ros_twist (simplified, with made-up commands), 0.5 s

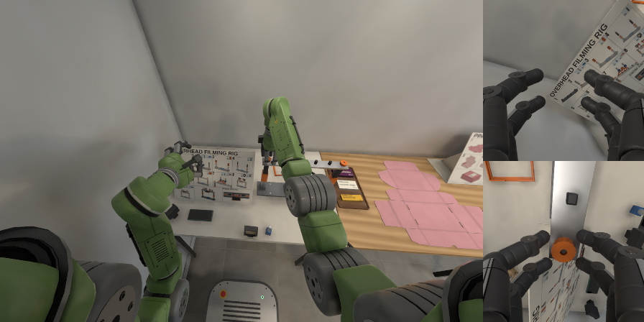R 622 -80 1076, 0 0 -100, -99 -13 0, 29, tips 19 -23 147, 18 23 147, -18 22 146, -18 -22 147. L 458 197 1247, 86 0 -51, -43 -54 -73, 45, tips 19 31 146, 18 -31 146, -18 -30 147, -18 31 147. Base. Camera 110 6 1668, 63 4 -77, 7 -100 0

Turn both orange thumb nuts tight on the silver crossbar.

right_twist: {linear: {x: -0.001, y: -0.001, z: -0.003}, angular: {x: 0.00, y: 0.00, z: 0.00}}
right_gripper: {position: 0.018}
right_thumb: {thumb_x: 0.000, thumb_y: 0.012, thumb_z: 0.000}
right_index: {index_x: 0.000, index_y: -0.010, index_z: 0.000}
right_middle: {middle_x: 0.000, middle_y: -0.008, middle_z: 0.000}
right_ring: {ring_x: 0.000, ring_y: 0.009, ring_z: 0.000}
left_twist: {linear: {x: 0.000, y: 0.000, z: 0.000}, angular: {x: 0.00, y: 0.00, z: 0.00}}
left_gripper: {position: 0.045}
left_thumb: {thumb_x: 0.000, thumb_y: 0.000, thumb_z: 0.000}
left_index: {index_x: 0.000, index_y: 0.000, index_z: 0.000}
left_middle: {middle_x: 0.000, middle_y: 0.000, middle_z: 0.000}
left_ring: {ring_x: 0.000, ring_y: 0.000, ring_z: 0.000}
cmd_vel: {linear: {x: 0.000, y: 0.000}, angular: {z: 0.000}}
